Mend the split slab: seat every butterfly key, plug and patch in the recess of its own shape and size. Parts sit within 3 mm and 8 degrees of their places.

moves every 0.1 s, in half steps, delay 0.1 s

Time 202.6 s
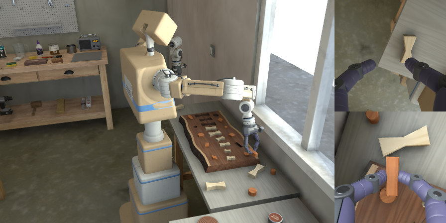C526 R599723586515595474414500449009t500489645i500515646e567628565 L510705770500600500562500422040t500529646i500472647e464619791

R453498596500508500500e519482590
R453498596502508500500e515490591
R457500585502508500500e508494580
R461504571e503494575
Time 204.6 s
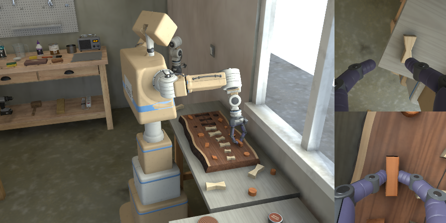C526 R592731617513596475409501458009t500489645i500515646e570630594 L510705770500600500562500422040t500529646i500472647e463619791

R497528492
R497528492
hold
Rt500535475i500449460
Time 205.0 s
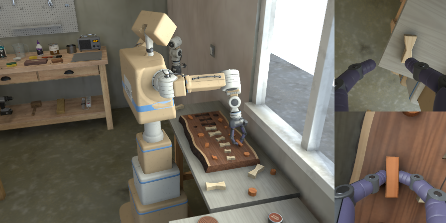C526 R592732616513596475409502458009t500489645i500515645e570632594 L509705771500600500562500422040t500529646i500472647e464619791

hold
R497518495t500528483i500458473
R496510497t500510496i500483494
R498502498t500499500i500500501
R498500498t500497500i500502500
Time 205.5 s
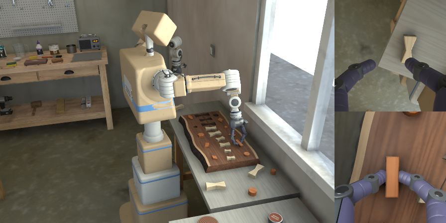C526 R592732616513596475409501458012t500488645i500516646e570632594 L510705770500600500562500422040t500529646i500472647e464619791

R496496497502500500500t500497500i500502500
R494478497515500506500
R495460495527500512500i500501500
R495464493521500509500
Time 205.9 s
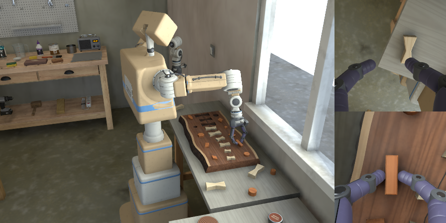C526 R592729616509598484409501458017t500485645i500518646e570629587 L510705771500600500562500422040t500529646i500472647e464619791

R497484495509500505500t500498500i500500501
Rt500497501
R498498500t500496501
R498498498502500500500t500503501i500495500
